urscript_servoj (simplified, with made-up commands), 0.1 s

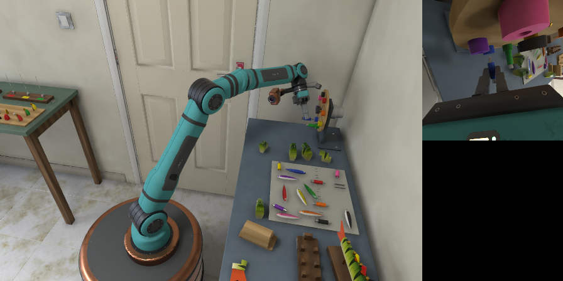R joints -49 28 71 -40 96 -138, 707 530 105, 33 -60 -73, 2 -77 64, 13. Base. Camera 518 -733 875, -18 77 -61, 97 22 0
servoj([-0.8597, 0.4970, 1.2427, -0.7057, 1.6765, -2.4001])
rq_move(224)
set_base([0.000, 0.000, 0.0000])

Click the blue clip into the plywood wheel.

servoj([-0.8580, 0.4965, 1.2437, -0.7068, 1.6744, -2.4014])
rq_move(254)
set_base([0.000, 0.000, -0.0004])
